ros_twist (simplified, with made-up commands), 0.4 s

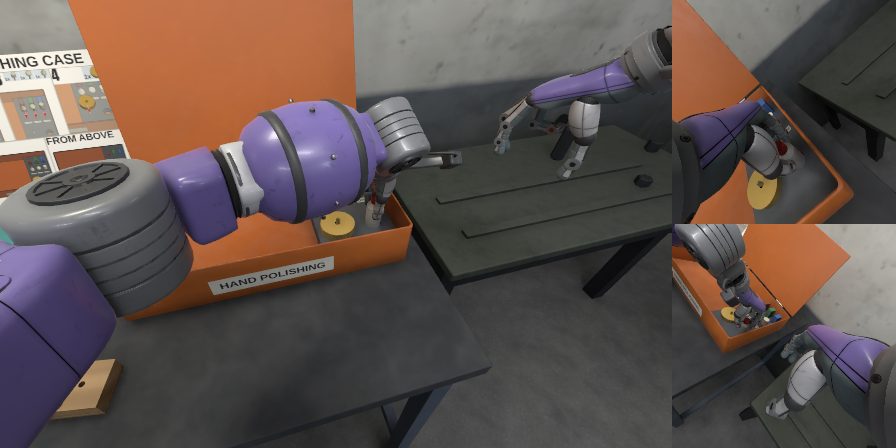R 502 -374 212, 0 0 -100, 88 47 0, 73, tips 15 3 124, 23 91 125, 6 91 126, -10 40 66. L 594 -178 78, 0 0 -100, -99 12 0, 22, tips 15 -27 124, 24 -64 126, 6 -64 125, -10 -43 56. Base. Head -12 44. Camera 180 -17 453, 70 -15 -69, -21 -98 0

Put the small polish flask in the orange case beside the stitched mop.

right_twist: {linear: {x: 0.000, y: 0.000, z: 0.000}, angular: {x: 0.00, y: 0.00, z: 0.00}}
right_gripper: {position: 0.073}
right_thumb: {thumb_x: 0.000, thumb_y: 0.000, thumb_z: 0.000}
right_index: {index_x: 0.000, index_y: 0.000, index_z: 0.000}
right_middle: {middle_x: 0.000, middle_y: 0.000, middle_z: 0.000}
right_ring: {ring_x: 0.000, ring_y: 0.000, ring_z: 0.000}
left_twist: {linear: {x: 0.000, y: 0.000, z: -0.020}, angular: {x: 0.00, y: 0.00, z: 0.00}}
left_gripper: {position: 0.007}
left_thumb: {thumb_x: 0.003, thumb_y: 0.000, thumb_z: 0.000}
left_index: {index_x: 0.000, index_y: 0.000, index_z: 0.000}
left_middle: {middle_x: 0.000, middle_y: 0.000, middle_z: 0.000}
left_ring: {ring_x: 0.000, ring_y: 0.000, ring_z: 0.000}
cmd_vel: {linear: {x: 0.000, y: 0.000}, angular: {z: 0.000}}
head: {pan: 0.00, tilt: 0.00}
